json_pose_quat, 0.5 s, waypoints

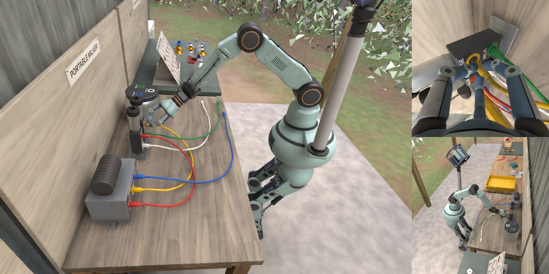R 670 209 940, 62 55 -56, -77 26 -58, 13, tips 0 -13 145, 14 6 145, -14 6 145. Base. Camera 291 1057 1607, 10 -77 -63, -98 -20 8
{"arm": {"position": [0.670, 0.209, 0.940], "rotation": [0.467, -0.607, 0.643, -0.013], "gripper": 0.013, "thumb": [0.000, -0.013, 0.145], "index": [0.014, 0.006, 0.145], "middle": [-0.014, 0.006, 0.145]}, "base": [0.000, 0.000, 0.000]}

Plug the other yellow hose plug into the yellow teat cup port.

{"arm": {"position": [0.679, 0.211, 0.941], "rotation": [0.466, -0.607, 0.643, -0.012], "gripper": 0.001, "thumb": [0.000, -0.009, 0.144], "index": [-0.009, 0.001, 0.132], "middle": [0.005, -0.002, 0.133]}, "base": [-0.001, 0.000, 0.000]}
